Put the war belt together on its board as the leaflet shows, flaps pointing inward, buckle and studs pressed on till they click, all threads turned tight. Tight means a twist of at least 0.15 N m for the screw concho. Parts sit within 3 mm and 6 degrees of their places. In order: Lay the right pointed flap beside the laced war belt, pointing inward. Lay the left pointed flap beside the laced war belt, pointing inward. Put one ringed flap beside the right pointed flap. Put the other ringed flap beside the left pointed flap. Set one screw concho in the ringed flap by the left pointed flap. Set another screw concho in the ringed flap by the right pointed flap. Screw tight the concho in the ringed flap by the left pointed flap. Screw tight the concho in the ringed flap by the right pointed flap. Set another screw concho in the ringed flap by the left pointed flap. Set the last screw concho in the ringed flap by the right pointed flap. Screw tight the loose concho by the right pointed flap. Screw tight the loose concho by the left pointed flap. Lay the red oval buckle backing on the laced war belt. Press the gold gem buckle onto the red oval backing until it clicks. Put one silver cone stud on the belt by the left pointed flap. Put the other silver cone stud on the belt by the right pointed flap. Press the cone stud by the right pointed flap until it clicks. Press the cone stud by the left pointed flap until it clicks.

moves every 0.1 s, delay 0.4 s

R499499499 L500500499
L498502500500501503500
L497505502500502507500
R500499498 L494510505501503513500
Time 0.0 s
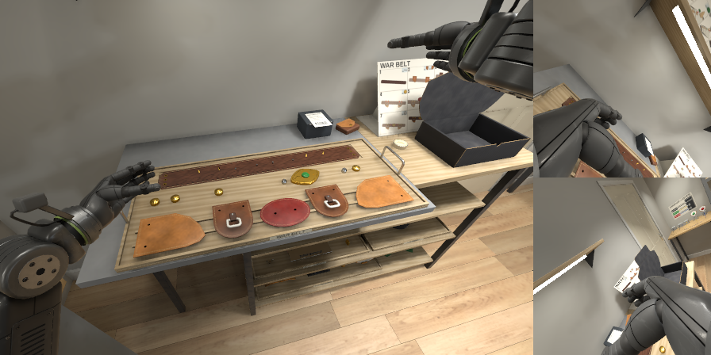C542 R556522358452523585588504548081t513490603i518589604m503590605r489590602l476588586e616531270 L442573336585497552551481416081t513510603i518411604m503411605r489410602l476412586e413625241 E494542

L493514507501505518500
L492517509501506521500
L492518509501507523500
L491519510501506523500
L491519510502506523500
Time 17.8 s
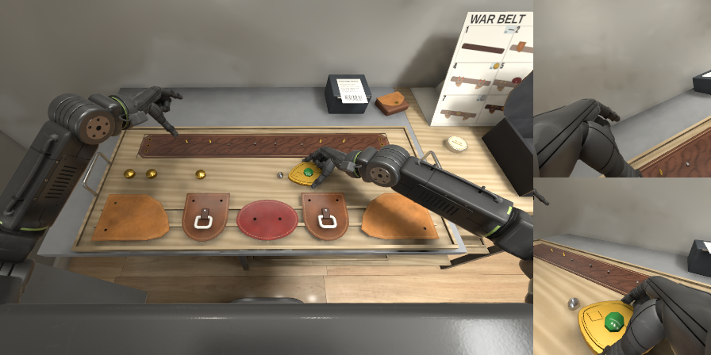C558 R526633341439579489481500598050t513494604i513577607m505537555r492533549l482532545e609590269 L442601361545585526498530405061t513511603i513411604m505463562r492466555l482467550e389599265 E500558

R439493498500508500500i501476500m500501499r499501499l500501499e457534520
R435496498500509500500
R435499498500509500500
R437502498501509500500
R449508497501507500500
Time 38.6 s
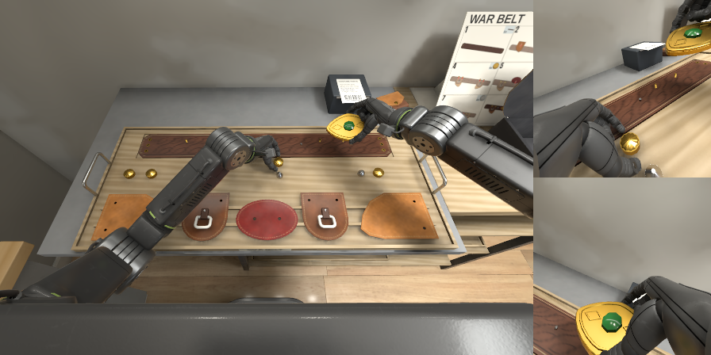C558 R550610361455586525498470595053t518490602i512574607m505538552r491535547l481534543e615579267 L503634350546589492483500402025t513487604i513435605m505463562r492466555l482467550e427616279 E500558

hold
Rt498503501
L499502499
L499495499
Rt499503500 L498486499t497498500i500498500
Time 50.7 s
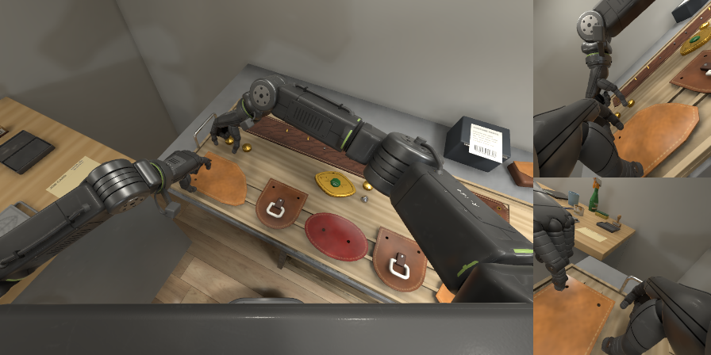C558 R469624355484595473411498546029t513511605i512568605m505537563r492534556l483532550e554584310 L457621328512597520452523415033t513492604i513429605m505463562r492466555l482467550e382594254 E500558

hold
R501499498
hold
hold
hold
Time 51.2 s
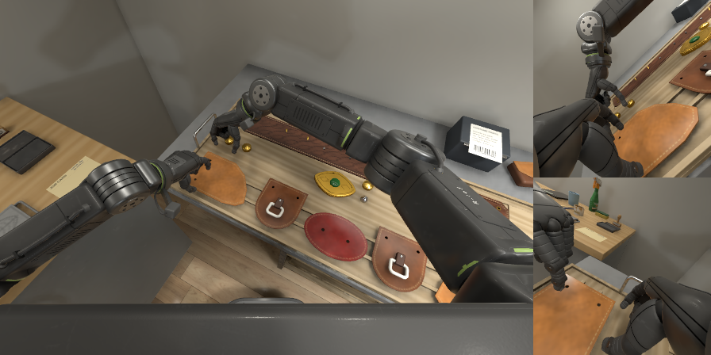C558 R468625355484595473411499546029t513511605i512568605m505537563r492534556l483532550e554583310 L457621328512597519452523415033t513492604i513429605m505463562r492466555l482467550e382594253 E500558

R502506500 L503511500
R503513500 L504521501500501501500
R504516501 L505525501
R503515501 L504521501
R503512501 L503514501
R502509500 L503509502
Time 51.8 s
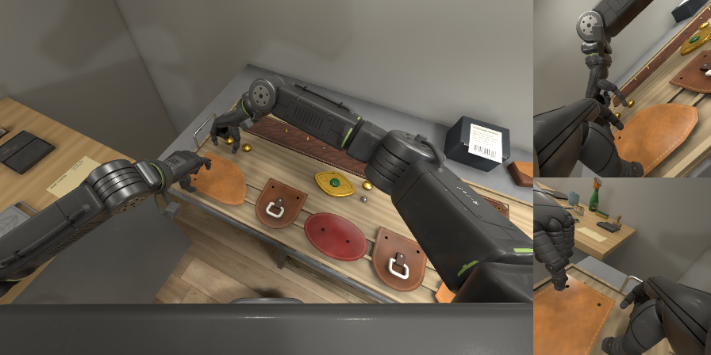C558 R469625355484595473411499546029t513511605i512568605m505537563r492534556l483532550e554583310 L457623328511597519452523415033t513492604i513429605m505463562r492466555l482467550e383596253 E500558

R502507500 L503505503
R501505499 L503502504
R501504499 L503500504
R501503499
R501502499 L502500500
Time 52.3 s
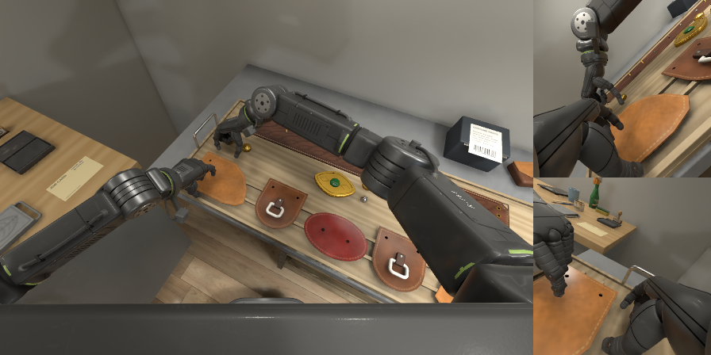C558 R469631356484595473411498546029t513511605i512568605m505537563r492534556l483532550e553586309 L458630329511598519451522416033t513492604i513429605m505463562r492466555l482467550e385599253 E500558

R500501498 L501501498
L500502498
R500499497
R500499496 L501501500
R499499495 L503500502
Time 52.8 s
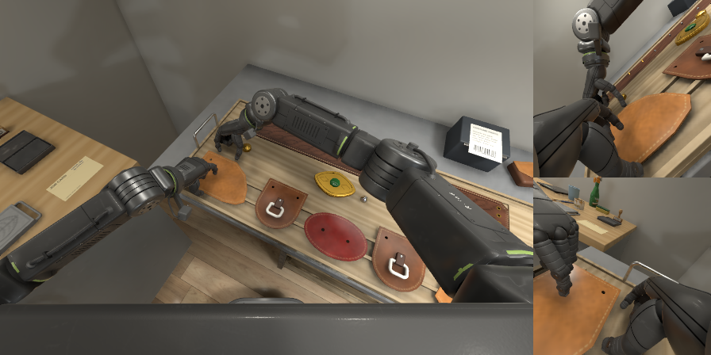C558 R469633356484595473411499546029t513511605i512568605m505537563r492534556l483532550e552586308 L459631330511598519451522416034t513492604i513429605m505463562r492466555l482467550e386599253 E500558

R499499494 L504500504
R499499495 L504499504
R499500496
hold
R500500497 Lt500496500
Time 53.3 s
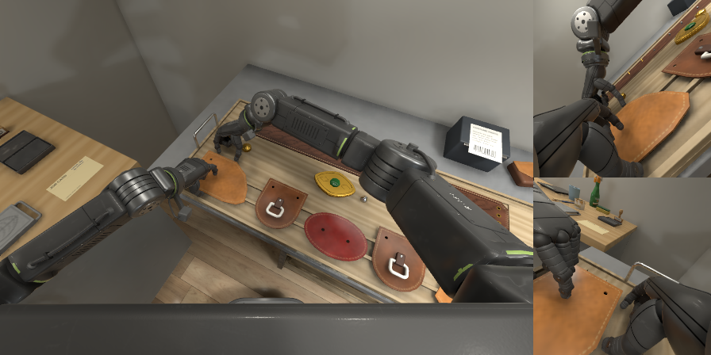C558 R469633355484595473411499546029t513511605i512568605m505537563r492534556l483532550e553587308 L459631331511598519451522416034t513492604i513429605m505463562r492466555l482467550e387600254 E500558

Lt500495500
Ri501500501 Lt500494500
Rt502500500 Lt500493500
R500497498t503500500 L501498500
R500493497 L501494500t500492500
R500488497 L502488501501501500500
R501484497 L502483501t500491500
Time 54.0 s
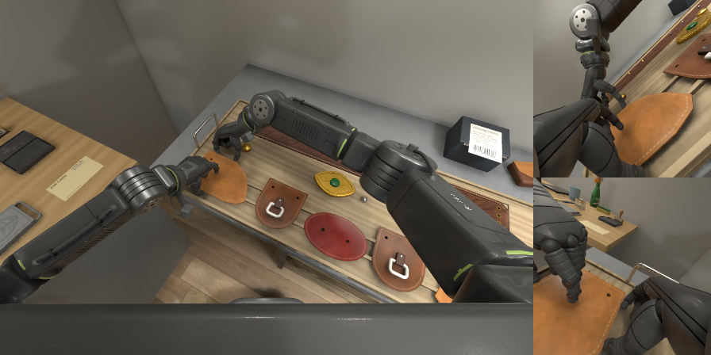C558 R468633354484595473411498547029t511511604i512568606m505537563r492534556l483532550e553587308 L460631332511598519451522416037t513495604i513429605m505463562r492466555l482467550e387600254 E500558

R505482498500503500500t504499500 L503482502501504500500t500490500
R511483500500508500500t501499500i500499499 L504484504500508500500t500497500
R515487501500512500500t499500500i500500499 L506487506500511500500t500503500
R519491502500514500500 L507491507500514500500t500505500
R520495502500515500500 L508494508500515499500
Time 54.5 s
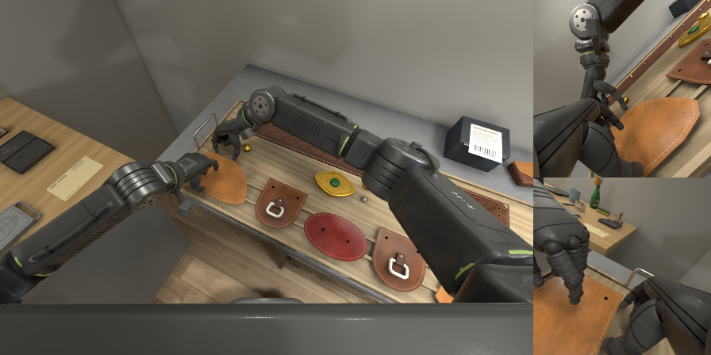C558 R468629354484595473412498547029t514511604i513568606m505537563r492534556l483532550e555585309 L460627332511597520450523417030t513488604i513429605m505463562r492466555l482467550e386599256 E500558

R520497501500516501500e524498496 L508496509500516499500
R520498501500516501500e523499495 L509497509500517500500
R521498500500516500500 L509497510500517500500
R521498500500516500500 L510497510500517500500
R521498499500516500500 L510498509500516500500
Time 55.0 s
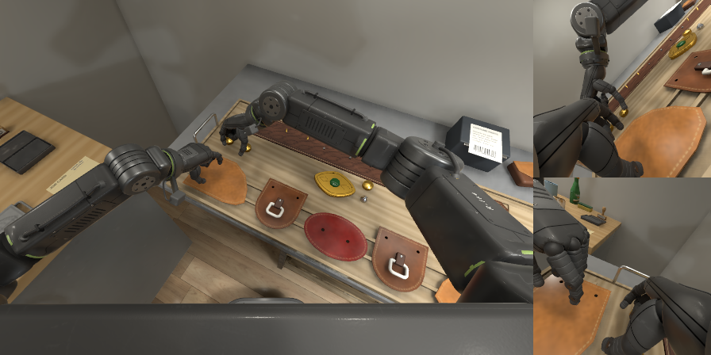C558 R475625355479595477423498563029t513511604i513568605m505537563r492534556l483532550e564585308 L463624335515597517435522428033t513492604i513429605m505463562r492466555l482467550e385595262 E500558

R520498499500517500500 L510498509500516500500
R519498499500517500500 L510498509500516500500
R518499499500515500500 L510498509500516500500
R516499498500513500500 L508498508500514500500
R512499498500510500500 L507498505500510499500
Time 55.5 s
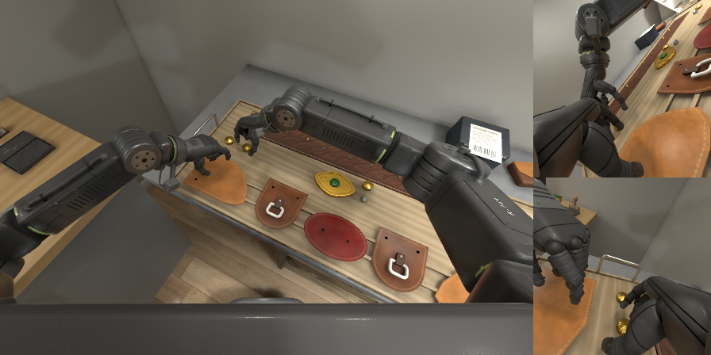C558 R483625355475595483439498580029t513511604i513568605m505537563r492534556l483532550e573585305 L466623340518598513419522445033t513492604i513429605m505463562r492466555l482467550e387593270 E500558

L504499502
hold
hold
hold
R496499499500496500500 L498499496501496500500
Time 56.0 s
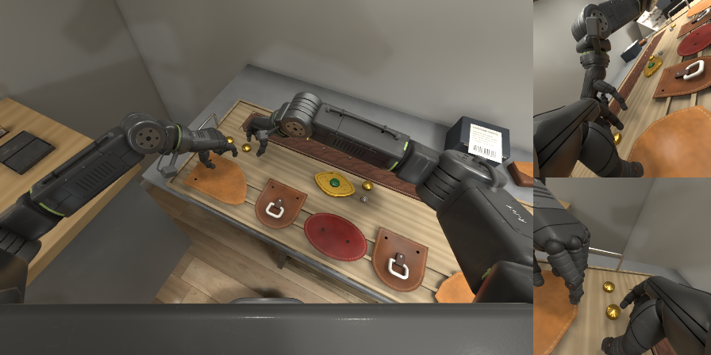C558 R488625355472595487454498589029t513511604i513568605m505537563r492534556l483532550e577587302 L469623343521597509411522460033t513492604i513429605m505463562r492466555l482467550e390593276 E500558

R491498499500491500500 L495499492501492501500
R485497499500486500500 L492499487500486501500
R481496499500483500500 L489499484500482500500
R478495499500481501500 L488499483500480500500
R477496499500479501500 L487499482500480500500
R477497499500479501500 L488499482500480500500
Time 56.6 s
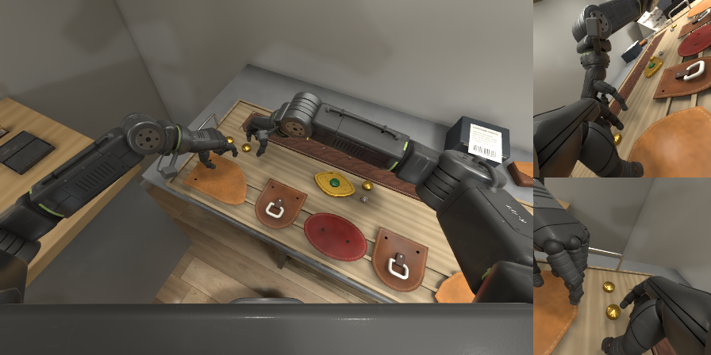C558 R487625355473595486450499586029t513511604i513568605m505537563r492534556l483532550e575586303 L468623341520597510413522456033t513492604i513429605m505463562r492466555l482467550e388592273 E500558

R477498500500479500500 L488499482500479500500
R477500499500479500500 L488499482501479500500
R477501499501480500500 L489498482501479500500
R480501499501482501500 L490498484500482500500
R484501499500485501500 L491498487500485501500
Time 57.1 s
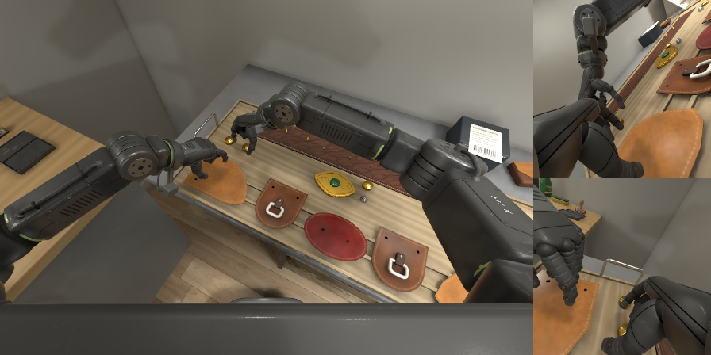C558 R478624355477595478428499569029t513511604i513568605m505537563r492534556l483532550e566584308 L463623335516598515429522433033t513492604i513429605m505463562r492466555l482467550e383592263 E500558

R490501499 L495499491500490501500
R495500499500495500500
hold
hold
hold
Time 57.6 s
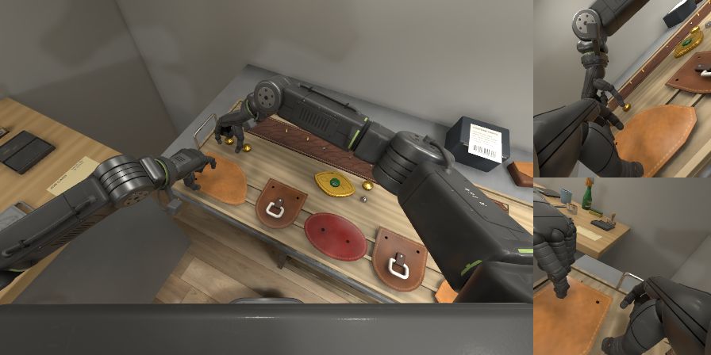C558 R470624355484595473412499548029t513511604i513568605m505537563r492534556l483532550e555583310 L458622329512597519448522417033t513492604i513429605m505463562r492466555l482467550e382594255 E500558

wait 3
L501500499
hold
hold
R502507499501500500500 L502508499
R503514500 L503517500
R503518501 L503521500
R503516501 L503519500
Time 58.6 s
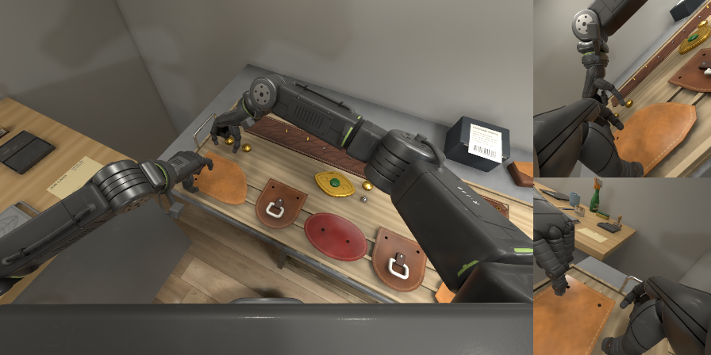C558 R469624355484595473411499546029t513511604i513568605m505537563r492534556l483532550e554583310 L458622328511597520451522416033t513492604i513429605m505463562r492466555l482467550e382594255 E500558

R502512501 L503514501
R502509500e499501499 L503508502
R502507499 L503504503
R502505499 L503501503
R501504499 L503500502
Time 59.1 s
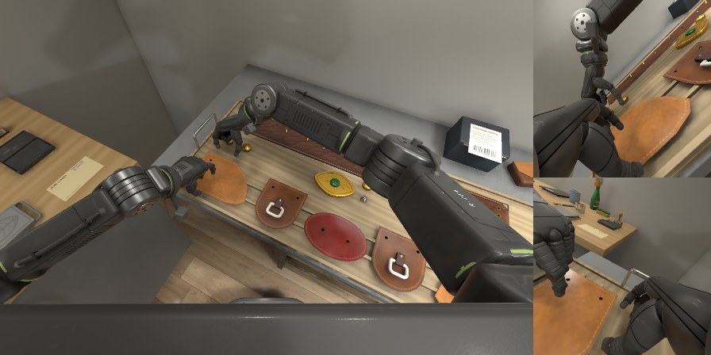C558 R469630356484595473411498546029t513511604i513568605m505537563r492534556l483532550e553585309 L459629329511598519451522416033t513492604i513429605m505463562r492466555l482467550e384597253 E500558

R501503499 L502500501
R500502498 L501501499
L500501498
R500500497 L500502497
R500500497 L500502498
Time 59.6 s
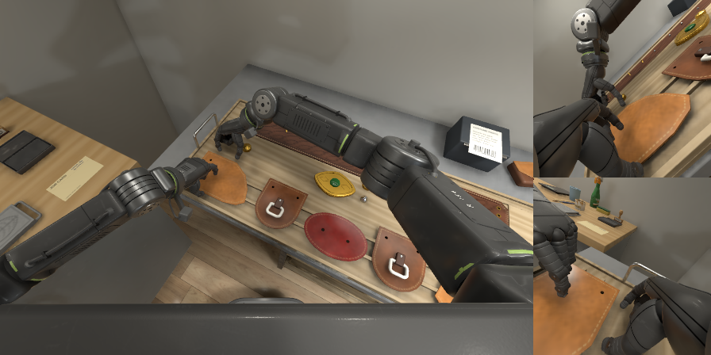C558 R470633356484595473411498546029t513511604i513568605m505537563r492534556l483532550e553585309 L459631330511597520451522416034t513492604i513429605m505463562r492466555l482467550e385598254 E500558

R500500496 L502501500
R499499495 L503500503
R499499494 L503499504
R499499495 L503499504
hold
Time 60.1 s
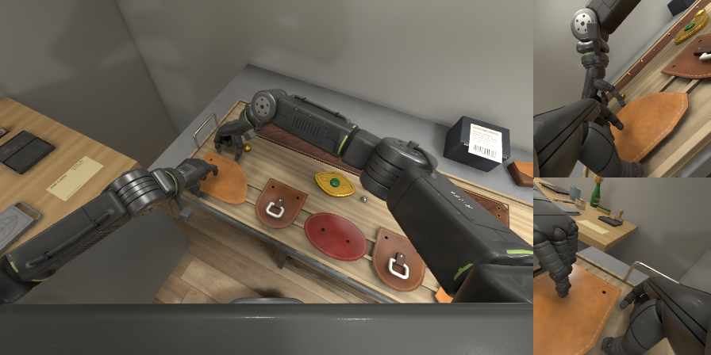C558 R469633356485595473411498546029t513511604i513568605m505537563r492534556l483532550e553586309 L459631330511598520451522416034t513492604i513429605m505463562r492466555l482467550e385598254 E500558

R500499497
Lt500496500
Lt499495501
Ri500499501
Lt499494501
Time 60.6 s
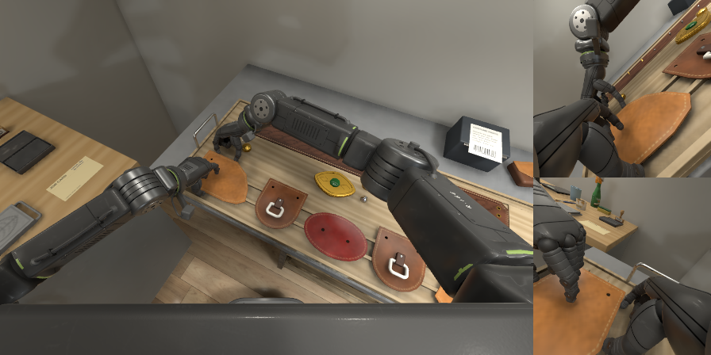C558 R469633354484595473411498546029t512511604i513568605m505537563r492534556l483532550e553586309 L460631331510598519451522416037t513495604i513429605m505463562r492466555l482467550e386599255 E500558

Rt502499500 Lt499493500
R500500497 L502500501
R500498497t503499500 L502498501t500492500
R500494497 L502494501
R500490497i501499500 L502490500t500490500
R500488497 L501487500
R500489497t504500501i502499500 L501489500t499489499
R500493497500500501500 L501492500t499488499
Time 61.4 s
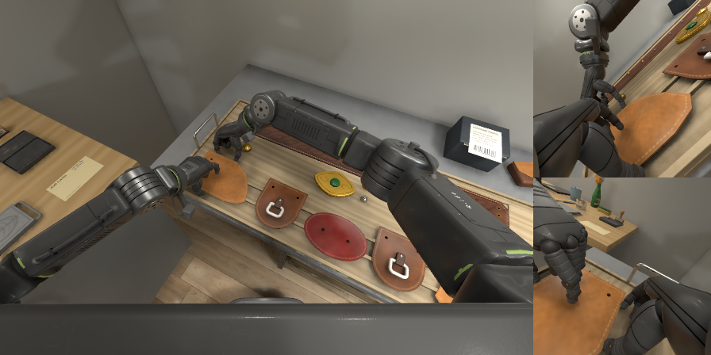C558 R468633354484595473411498546029t511510604i512568606m505537563r492534556l483532550e554586309 L460631332510598519451522416037t513496605i513429605m505463562r492466555l482467550e386599256 E500558

Rt505500501 Lt499487499
Rt505500500i502500499
Lt500486499
R499499497500500500500t505500500
Lt500485499
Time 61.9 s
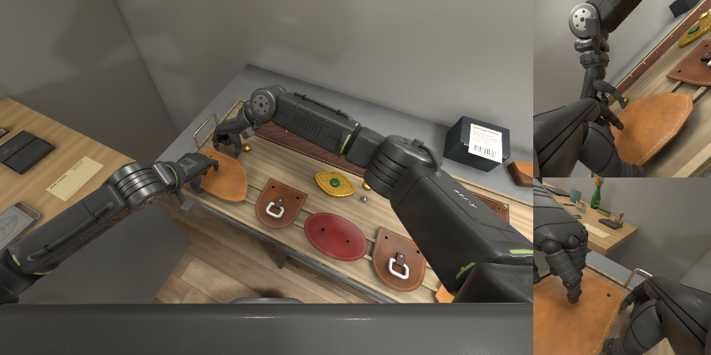C558 R469629354484595474411498546029t511510605i512568606m505537563r492534556l483532550e555585309 L460628332510598519451522416037t513495604i513429605m505463562r492466555l482467550e386598257 E500558

Rt506500500
R500498497i501499501
R500495497 L502495501t500484499
R502491497500502500500 L502491502500502499500
R506489498500506500500t507499500 L504488504500506499500t499484499
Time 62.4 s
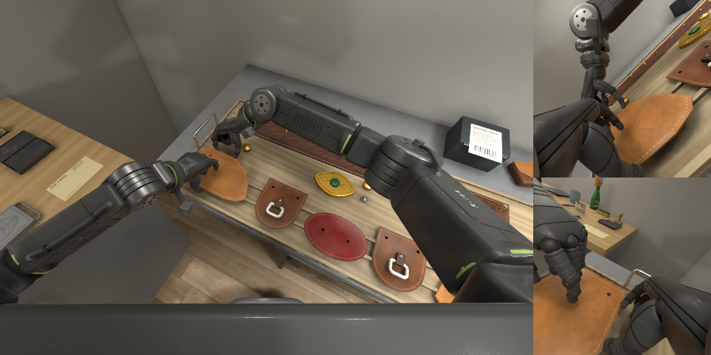C558 R469629354484595474411498546029t511511605i513568604m505537563r492534556l483532550e555585309 L460627332510598519451522416036t513494604i513429605m505463562r492466555l482467550e386598257 E500558

R511489499500510500500 L506488507500510499500t499483499
R516492500499513500500 L508491509501513499500
R518494500499515500500 L508494510501515499500t500482499
R519496499499516500500i502499500 L509496511500516499500
R519497499499516500500t508500500 L509497511500517499500t500482499
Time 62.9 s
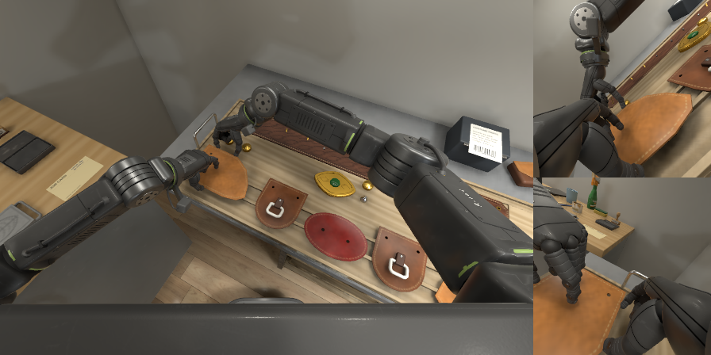C558 R471626355483595475415498553030t511510604i512568605m505537563r492534556l483532550e558584309 L461624333512598518445522419036t512494604i513429605m505463562r492466555l482467550e385596259 E500558

R518498499499516500500e521498496 L510497512500517499500
R518499498499516500500 L510497512500517499500t500482499
R518499498499516500500 L511497512500517499500
R518498497499517500500t508500501 L511497511501517499500
R518498497499517500500 L512497511501517498500t501481498
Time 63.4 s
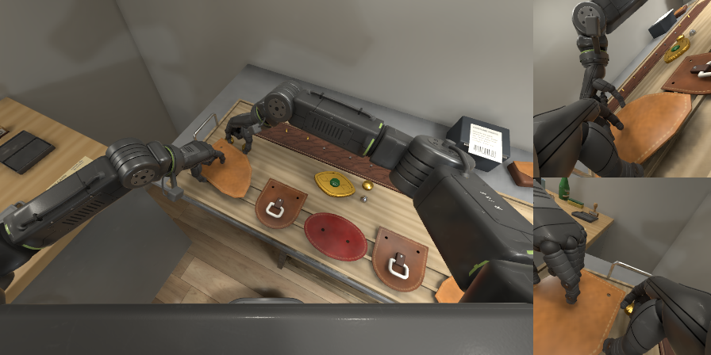C558 R478625356479595478427499569029t512510604i513568605m505537563r492534556l483532550e567583308 L464624336516598514430521432035t512493605i513429605m505463562r492466555l482467550e385593265 E500558

R517498497499516500500 L512497511500517498500
R514498496499514500500t508500500i501499501 L512497510500515499500
R511499496500512500500t509500500 L510498508500512499500
R506499496500508500500
L505499502501504499500t500481497
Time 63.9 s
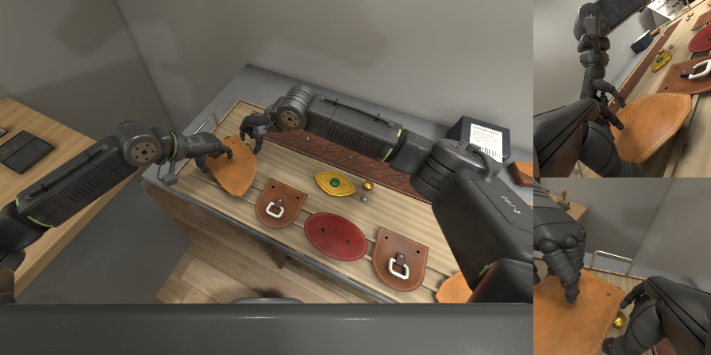C558 R487624356474595484447500585030t512510605i513568605m505537563r492534556l483532550e575584305 L468623341520598509415522452034t513493605i513429605m505463562r492466555l482467550e387591273 E500558

Ri501499500
Rt509501500 Lt500481497
hold
Ri501500499
Rt510501499 B500500498
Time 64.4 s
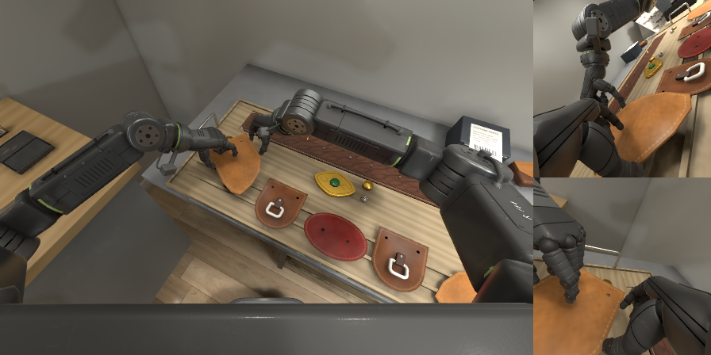C558 R490624356473595486455501589029t512510605i513568606m505537563r492534556l483532550e578584303 L469623343521597507412522459034t513492604i513429605m505463562r492466555l482467550e390592276 E500558

B500500491
B500500481
B500500471
B500500461
B499500452
Ri502500501 Lt501481498 B499500444
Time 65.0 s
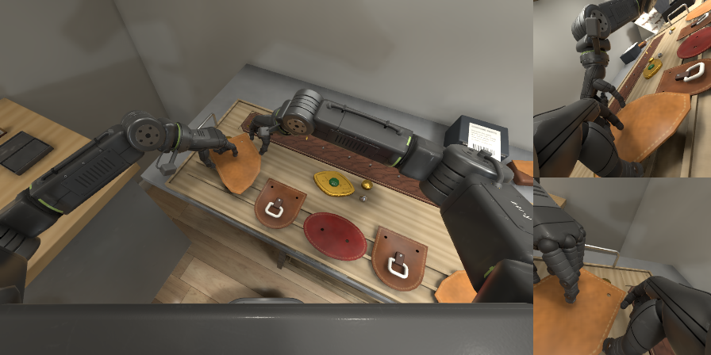C558 R490624356474595486455501589029t512510604i512568605m505537563r492534556l483532550e579584302 L469623343521597507411523459033t512492604i513429605m505463562r492466555l482467550e391592277 E500558

Rt511501501 B500500438
Ri502499501 B500500432
B499500427
B499500423
B499501421
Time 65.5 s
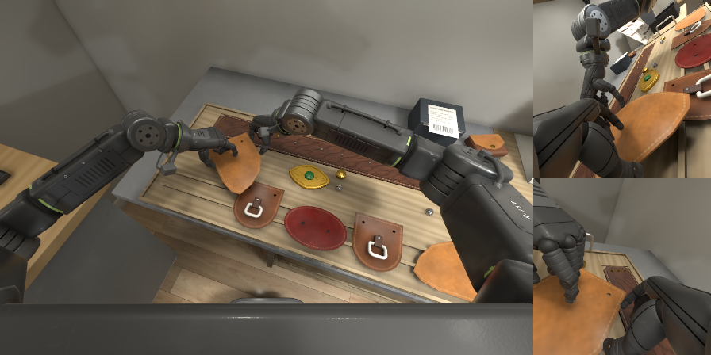C558 R490624356473595486455501589029t512511604i513568605m505537563r492534556l483532550e580584301 L469623343521597507411522459033t512492604i513429605m505463562r492466555l482467550e391592279 E500558

B499501420
B500500420
B500500422
Ri501500500 B499500425
B499500429
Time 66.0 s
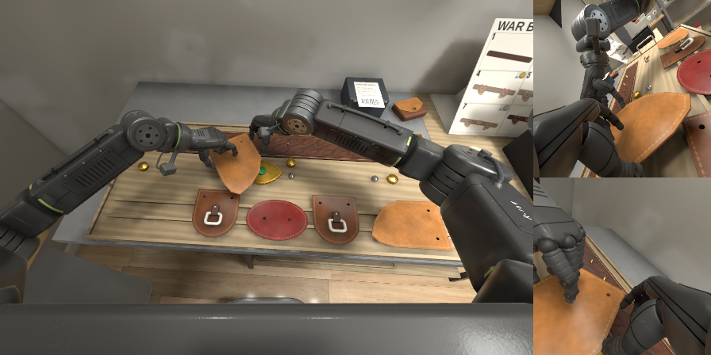C558 R490624356473595486455501589029t513510605i513568606m505537563r492534556l483532550e580584300 L469623343521597507411522459034t512492604i513429605m505463562r492466555l482467550e391592279 E500558

L503498499 B500500435
Ri500499499 B500500442
Lt501480498 B499500449
B499500457
Ri501500500 B500500467
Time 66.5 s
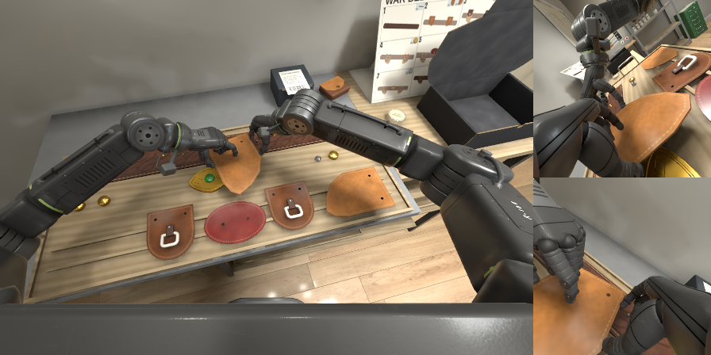C558 R490624356473595486455501589029t513511605i513568606m505537563r492534556l483532550e578584303 L469623343521597507411522459034t512492604i513429605m505463562r492466555l482467550e389592276 E500558

Rt510501499 B500500477
B500500486
Lt501480498
Ri502500501
hold
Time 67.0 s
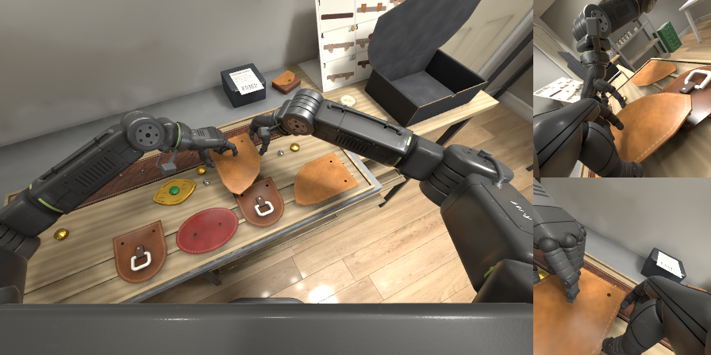C558 R490624356473595486455501589029t512510605i512568605m505537563r492534556l483532550e578584303 L469623343521597507411522459034t512492604i513429605m505463562r492466555l482467550e390592277 E500558

Ri502500501
Rt510501500
hold
Ri501500500
Rt510501501
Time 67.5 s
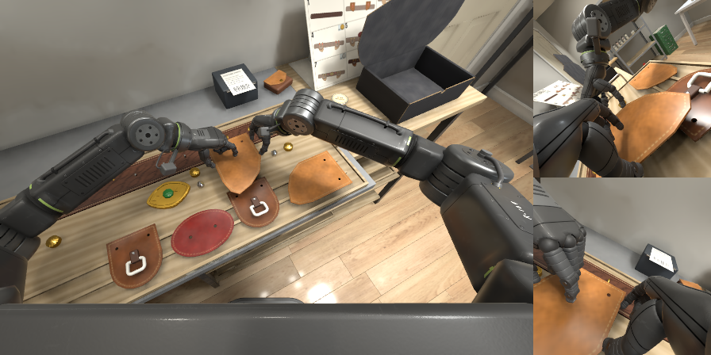C558 R490624356473595486455501589029t513510604i513568605m505537563r492534556l483532550e578584303 L469623343521597507411522459034t512492605i513429605m505463562r492466555l482467550e390592276 E500558

Rt511501501
hold
hold
R498500503 L504500506t501479498
R499501510 L505500513
R501502519 L507501521
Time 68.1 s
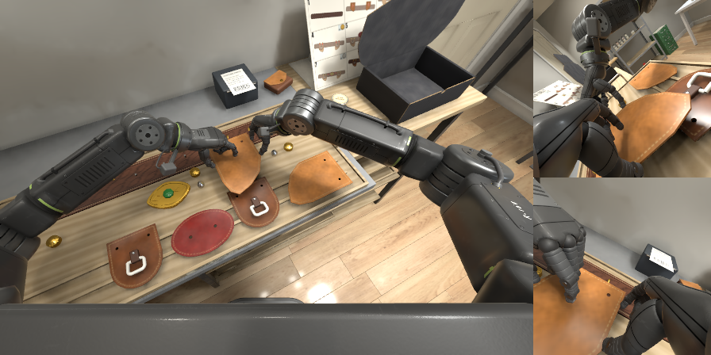C558 R490624356473595486455501589029t513510605i513568605m505537563r492534556l483532550e578584303 L469623343521597507411522459034t512492605i513429605m505463562r492466555l482467550e390592276 E500558

R502502525i501499500 L508502526
R502502528501501501500 L508503530501501500500
R502502529 L508503531t501480497
R502503528t510501499 L508503531
R502504527 L508503530
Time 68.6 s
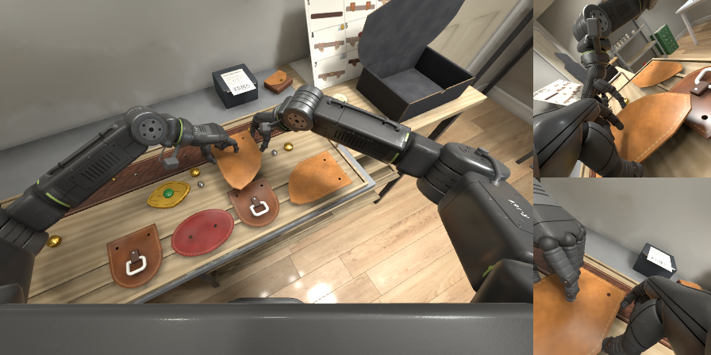C558 R491625362474595485455501589029t513511605i513568605m505537563r492534556l483532550e576584305 L470623348522597507411522459033t512492605i513429605m505463562r492466555l482467550e393592280 E500558

R501507522501500501500i501500500 L508506525
R500510516 L507509518502500500500
R498511508 L505510510t501482497
R497509502 L504509505
R496506499 L504506501
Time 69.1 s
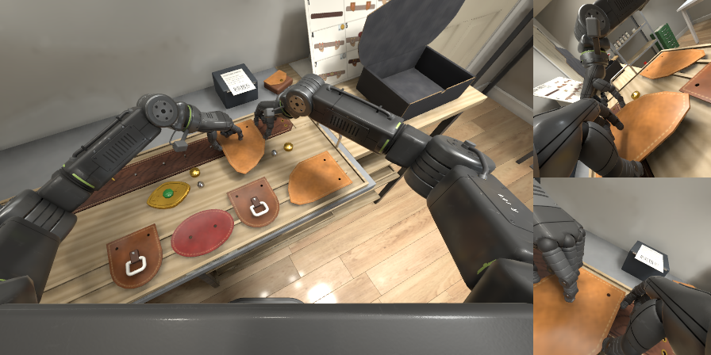C558 R493627374473595486455500589029t513510604i513568605m505537563r492534556l483532550e570582307 L472625361521598507411522460032t513491605i513429605m505463562r492466555l482467550e401593288 E500558

Rt509501500
R497501497 Lt501482498
hold
hold
Rt509501501
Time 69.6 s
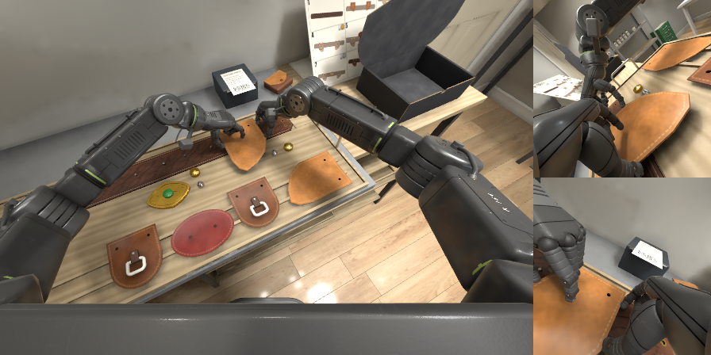C558 R493631377473595487455500589029t513511604i513568605m505537563r492534556l483532550e568584307 L472629363521598508411522460033t513492604i513429605m505463562r492466555l482467550e404594289 E500558

R496500497 L503500499
R496501497501500501500 L502501499501499500500
R496502497 L502503499
R496503497501500501500 L502503499
R497504497t508502500 L503504499t501482498
R497504497 L503503500
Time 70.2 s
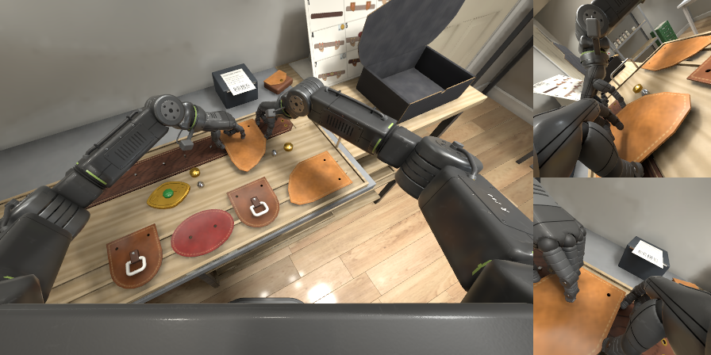C558 R493631377473595487455499589029t513510605i513568605m505537563r492534556l483532550e568584307 L472629363521598508411522460033t512492604i513429605m505463562r492466555l482467550e404595289 E500558

R498503498t508497499i501504500 L502503499t501487499i500495500
R501501499t508496499i501505500 L499501498t501489500
R503499501i501505500 L496499496t501490500
R506498502t507496500i501504500 L494497495t501491500i500498500
R506497502i501503500 L494497495t501494500
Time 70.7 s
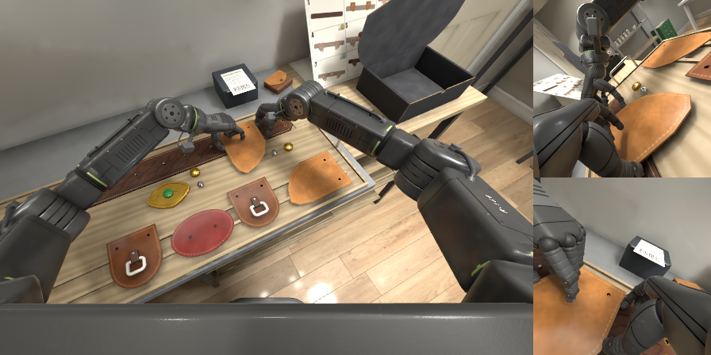C558 R493633377472595488455498589030t512510605i513569605m505537563r492534556l483532550e567585307 L472631363520598509411522460034t513492604i513428605m505463562r492466555l482467550e404595288 E500558

R505497501t503497500i499500500 Lt501498500
Rt501498500i499499500 Lt501502500
Rt496500500i499498500 Lt500509500
Rt494501500 Lt499511500
Rt494502500
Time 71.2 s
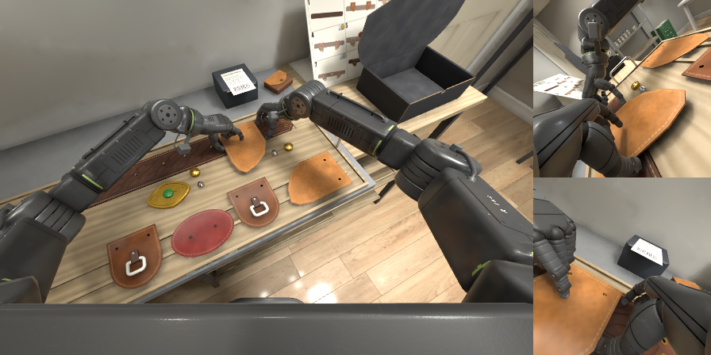C558 R495632378472595488455498589037t519505604i514574605m505537563r492534556l483532550e568585306 L470631362521597509411523460029t513485605i513424605m505463562r492466555l482467550e402595287 E500558

hold
hold
Lt500501500
hold
hold
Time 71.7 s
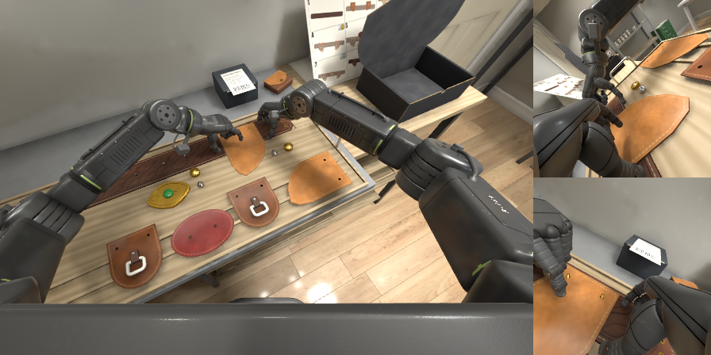C558 R495632378472595488455498589036t513506604i513572605m505537563r492534556l483532550e568584307 L470631362521597509411523460041t513497605i513424605m505463562r492466555l482467550e402595287 E500558

hold
R501490498 L501491499
R502481497i500499500 L503483498t500499500i500504500
R511472491502500499500t500507500i500493500m500500499r500500499e519488500 L511475497497500501500t500497500i500506500
R521470483503500498500t500502500i500499500m500499500e533487494 L523472495493500501500i500506500
R535475473505500497500m500499500 L536475493489500502500t500497500i500505500
R544483465506500497500t500498500m500500501 L546481492487500502500t500497500
R550490460507499497500i500501500 L553489492487500502500
R552493457507499496500 L555495492488500502500t500497500
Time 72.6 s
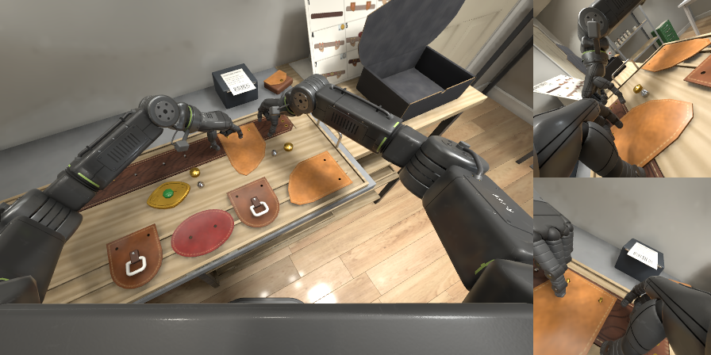C558 R497626376473596489455497589031t513509604i513569605m505537562r492534555l483532550e574581306 L472625361520598507411522459038t513496605i513428605m505463562r492466555l482467550e403593289 E500558

R551494456507499496500 L556499493489500502500t500497500
R549495454507499496500 L555502493490499502500t500498500i500504500
R545498450508499495500m500500499 L555504494492499501500t501492499i501509499m500500498r500500499l501500499
R541501446509499495500 L555506494493499501500t500499500i500501500m500501500r500500501l501500500
R533504442509499494500 L554507495494500501500i500496500m500500501e546495514
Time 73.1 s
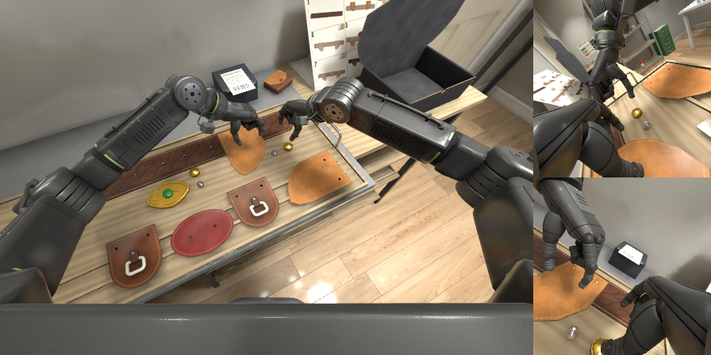C558 R514620363477597499455491589033t513508604i513571605m505537563r492534555l483532550e596579293 L490620358518598490411512456032t513492605i513432605m505463562r492466555l482467550e415591299 E500558

R526507440510499494500 L553508495494500501500m500500501l500500501e547493512
R518508444509499494500 L547507496495500501500
R512507453508499496500 L538505496496499500500
R507505469505499497500 L524503497497499500500
hold
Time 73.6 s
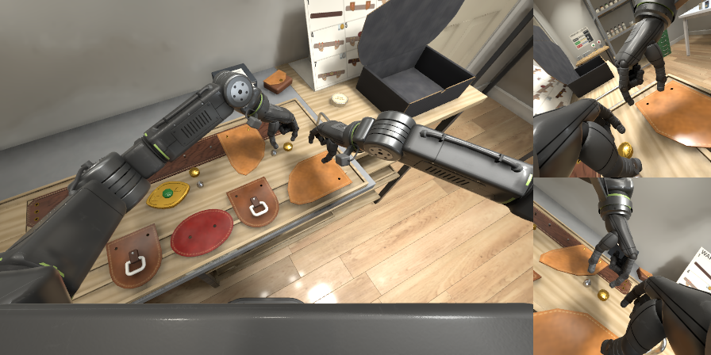C558 R532620343484598511453482587033t513508604i513571605m505537562r492534555l483532550e613576273 L513622356515596478411504455028t513489605i513434605m505463562r492466556l483467550e434590306 E500558

R500501493
hold
hold
hold
hold
